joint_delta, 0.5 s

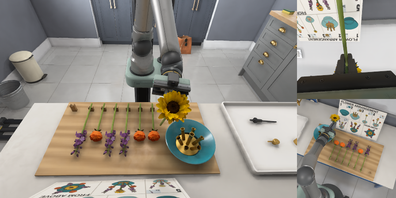R joints -16 11 2 128 36 -48 -27, 614 87 276, 99 -13 -10, 13 99 -8, 6. Torso joints 430. Camera 868 17 593, -69 3 -72, 1 100 3

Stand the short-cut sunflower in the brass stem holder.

R431556577489517223523494
